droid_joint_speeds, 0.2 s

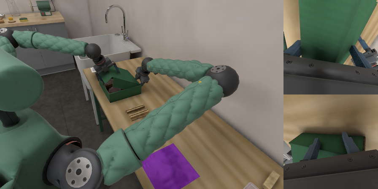R joints 117 37 -121 105 -68 44 93, 806 -60 47, 19 42 -89, -54 -71 -45, 60. L joints 114 46 -103 124 89 -65 -48, 680 81 128, 34 -26 -91, 72 -55 42, 109. Torso joints 451. Base. Camera -87 -479 702, 73 31 -61, 42 -91 3

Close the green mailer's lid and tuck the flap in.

[-0.01, 0.00, 0.01, -0.01, 0.01, 0.01, -0.04, 0.46, -0.08, -0.08, 0.01, -0.11, -0.11, 0.10, 0.01, 0.02, -0.001, 0.000, 0.000, 0.00]
